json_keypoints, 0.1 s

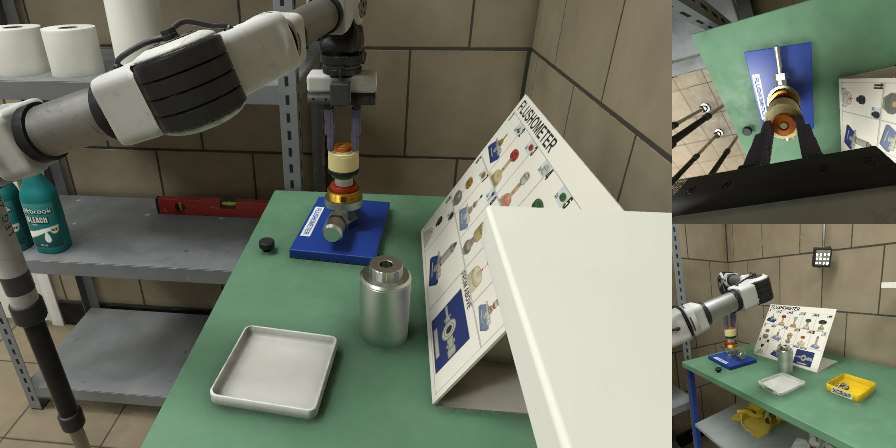R 703 296 177, 1 1 -100, 100 0 1, 31. Base. Camera 786 -557 477, -10 88 -47, 99 11 -1
{"arm": {"points": [702.5, 295.0, 297.1, 678.1, 295.8, 176.9, 728.7, 295.7, 177.3]}, "base": [0.0, 0.0, 0.000]}

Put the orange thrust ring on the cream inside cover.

{"arm": {"points": [702.4, 295.0, 296.1, 669.6, 295.8, 175.8, 737.2, 295.7, 176.4]}, "base": [0.0, -0.1, 0.000]}
